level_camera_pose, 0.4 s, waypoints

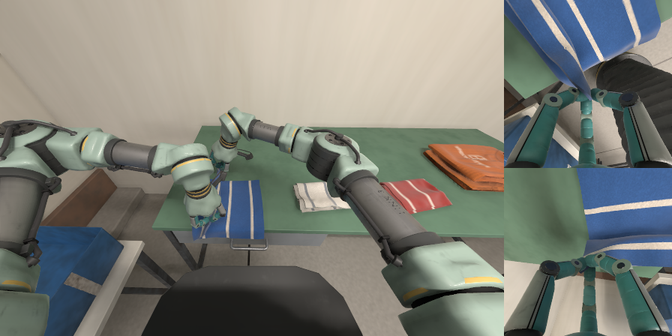R -130 454 511, -33 91 24, -58 0 -81, 0, tips 0 -8 143, 8 -2 143, -2 4 142. L -133 462 276, -3 100 7, 100 4 -1, 0, tips 0 11 144, 6 -3 143, -4 -5 141. Base. Head 0 42. Camera 1377, 0 67 74, 100 0 0
R467613378467591524442500419000t500500500i500500500m500500500 L467616319497600507600504499000t500500500i500500500m500500500 B500500500 E500500

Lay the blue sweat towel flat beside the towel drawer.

R473618378467592522442499419033t500523482i467488471m526481472 L472620319497600507600503499028t500475482i470517471m525517475 E501500
